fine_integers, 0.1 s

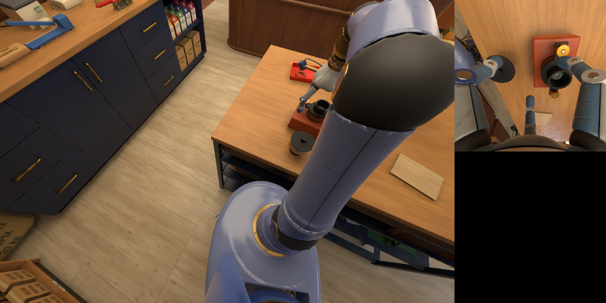R 472 -85 184, 1 1 -100, 56 -83 0, 96, tips 0 -57 147, 48 28 147, -48 28 147. Base. Head 8 62. Camera 4 160 628, 47 6 -88, 14 -99 0
47225,-8490,18382,-30007,-9162,-119,9614,0,-5665,14670,4838,2796,14679,-4817,2791,14688,0,0,0,1380,10807

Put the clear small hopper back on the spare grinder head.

43048,-8259,17461,-31260,-2723,5,10729,0,-6162,14659,5347,3108,14656,-5334,3106,14663,-1,-11,0,1353,10799
